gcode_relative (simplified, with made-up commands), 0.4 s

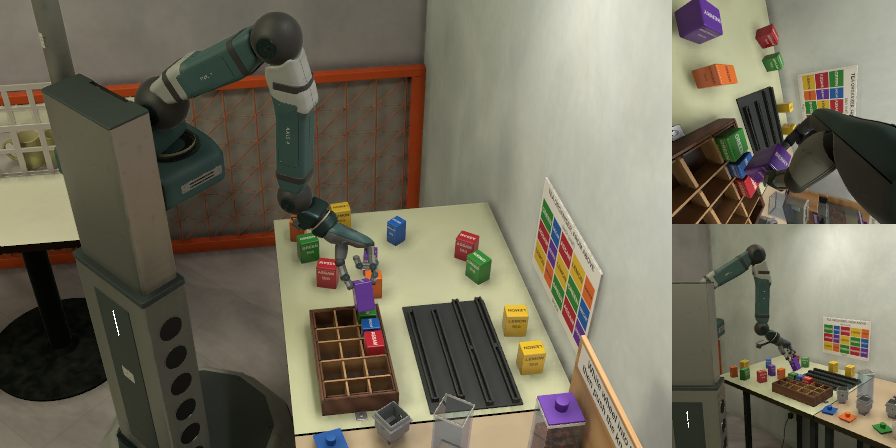R 204 -436 160, -30 -50 -81, 85 -53 1, 21, tips 15 21 125, 15 71 125, 6 44 67. Base. Camera -827 -1345 1356, 58 55 -60, 68 -73 -2

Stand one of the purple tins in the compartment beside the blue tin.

G91 G1 X-40.9 Y-5.0 Z-11.7 A2.5 B-1.5 C-6.9 S6.6
